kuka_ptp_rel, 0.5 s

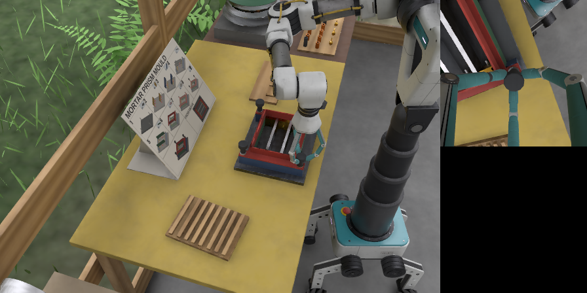R joints 75 10 -87 103 -105 94 162, 353 114 101, 0 0 -100, -33 94 0, 25, tips 0 -18 198, 16 10 199, -17 9 199. Torso joints 448. Base. Camera 536 1020 1166, 5 -67 -74, -100 -3 -4

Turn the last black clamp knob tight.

PTP_REL {A1 0.01, A2 0.14, A3 0.04, A4 0.03, A5 0.09, A6 -0.14, A7 -0.10}
GRIP(30.9)
SET_thumb({thumb_x 0.0, thumb_y -31.6, thumb_z 12.0})
SET_index({index_x 38.5, index_y 21.3, index_z 17.5})
SET_middle({middle_x -37.4, middle_y 24.0, middle_z 18.4})
